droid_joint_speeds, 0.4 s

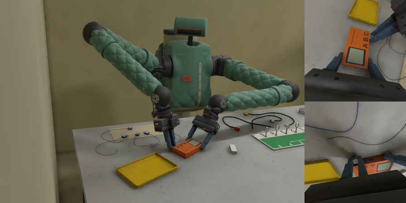R joints -43 130 29 106 111 -43 7, 804 -375 25, 30 18 -94, -50 87 0, 15. L joints 88 16 -89 96 -111 49 27, 804 -263 21, 35 -61 -71, -87 -50 0, 70. Torso joints 464. Camera 1794 -761 592, -90 27 -34, 27 96 4

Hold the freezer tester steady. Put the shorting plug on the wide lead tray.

[0.03, -0.03, -0.02, 0.03, -0.02, -0.02, 0.00, 1.00, 0.00, 0.00, 0.00, 0.01, -0.07, 0.01, 0.08, 0.46, 0.000]
